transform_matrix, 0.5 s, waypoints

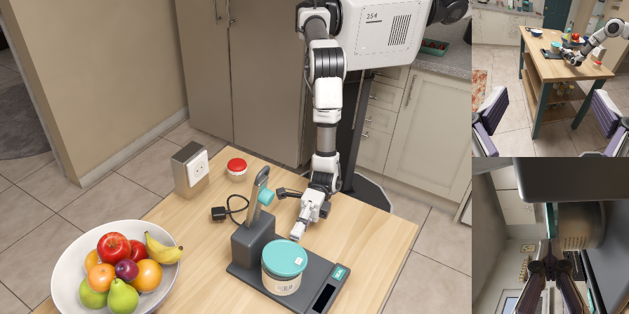R 755 -471 92, 80 -60 3, 2 -1 -100, 0. L 515 366 352, 40 -90 -14, -89 -42 16, 96. Camera 1371 -692 868, -77 10 -63, 16 99 -4
right matrix: -0.603 0.022 0.798 0.755 -0.798 -0.013 -0.603 -0.471 -0.003 -1.000 0.025 0.092; gripper: 0.000
left matrix: 0.202 -0.892 0.403 0.515 -0.059 -0.422 -0.905 0.366 0.978 0.159 -0.138 0.352; gripper: 0.096

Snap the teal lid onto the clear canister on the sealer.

right matrix: -0.603 0.022 0.798 0.778 -0.798 -0.013 -0.603 -0.457 -0.003 -1.000 0.026 0.093
left matrix: 0.202 -0.892 0.404 0.515 -0.060 -0.423 -0.904 0.365 0.978 0.158 -0.139 0.352
